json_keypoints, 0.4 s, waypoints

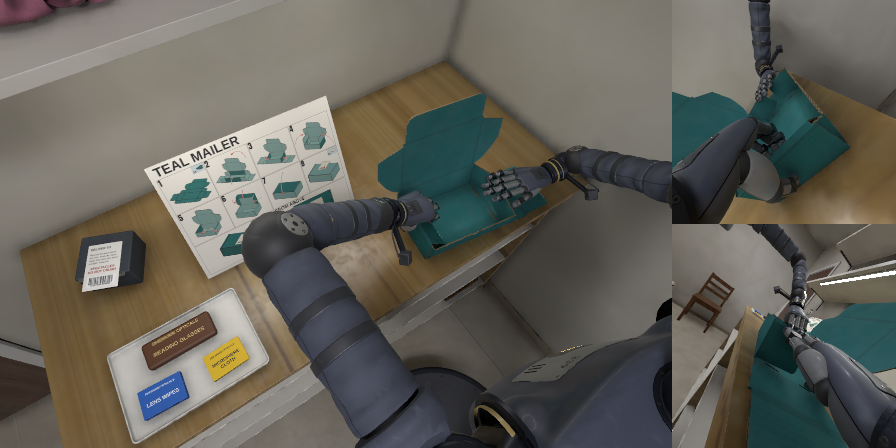R 490 -314 1, 3 62 -78, 4 78 62, 31, tips 55 104 75, 27 145 95, 4 154 102, -18 145 98, -39 121 85. L 512 -58 43, 21 -20 -96, 2 98 -20, 42, tips 16 -24 124, 22 -81 126, 4 -80 127, -13 -74 122, -28 -69 109. Base. Camera 145 311 870, 47 -19 -86, -39 -92 -1
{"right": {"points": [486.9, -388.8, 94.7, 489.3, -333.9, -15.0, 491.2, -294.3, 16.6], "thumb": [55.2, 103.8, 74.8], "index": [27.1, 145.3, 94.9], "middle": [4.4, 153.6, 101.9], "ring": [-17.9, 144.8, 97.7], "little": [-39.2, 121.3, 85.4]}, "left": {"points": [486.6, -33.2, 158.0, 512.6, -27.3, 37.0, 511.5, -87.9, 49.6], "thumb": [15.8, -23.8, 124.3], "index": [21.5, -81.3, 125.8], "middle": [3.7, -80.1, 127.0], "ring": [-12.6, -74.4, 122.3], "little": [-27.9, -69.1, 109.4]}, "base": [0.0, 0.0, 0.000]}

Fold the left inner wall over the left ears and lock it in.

{"right": {"points": [487.2, -386.1, 85.9, 489.1, -332.9, -24.2, 490.8, -295.3, 4.0], "thumb": [55.5, 104.2, 75.1], "index": [28.2, 139.7, 99.8], "middle": [4.4, 153.0, 102.7], "ring": [-18.3, 144.6, 98.0], "little": [-40.3, 123.0, 85.8]}, "left": {"points": [490.4, -19.2, 148.3, 516.4, -28.6, 29.3, 515.4, -72.8, 41.4], "thumb": [15.8, -31.1, 123.1], "index": [21.3, -67.5, 124.7], "middle": [4.2, -71.0, 125.4], "ring": [-12.5, -71.6, 121.9], "little": [-27.8, -68.9, 109.4]}}
